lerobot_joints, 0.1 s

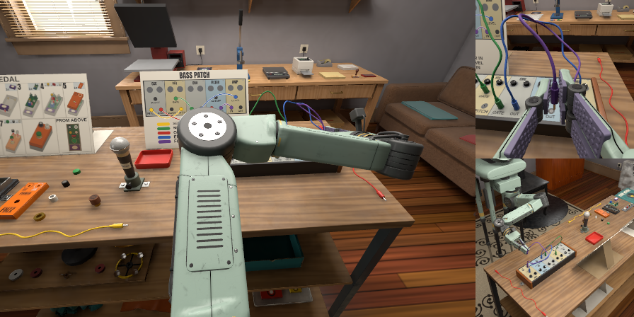R joints -10 111 93 108 140 98 -101, 791 -307 1012, 94 11 -32, 10 -99 -3, 10. Torso joints 590. Base. Head -4 36. Camera 243 -6 1336, 81 -6 -59, -7 -100 0
{"j1.pos": -10.1, "j2.pos": 111.3, "j3.pos": 93.2, "j4.pos": 108.0, "j5.pos": 139.7, "j6.pos": 98.5, "j7.pos": -100.9, "grip.pos": 8, "t1.pos": 590.4, "forward.pos": 0.0, "left.pos": 0.0, "turn_left.pos": 0.0, "pan.pos": -4.0, "tilt.pos": 36.0}

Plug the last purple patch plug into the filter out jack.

{"j1.pos": -6.1, "j2.pos": 111.1, "j3.pos": 103.0, "j4.pos": 106.8, "j5.pos": 149.3, "j6.pos": 102.7, "j7.pos": -110.3, "grip.pos": 0, "t1.pos": 590.3, "forward.pos": 0.2, "left.pos": -0.1, "turn_left.pos": 0.0, "pan.pos": -4.0, "tilt.pos": 36.0}
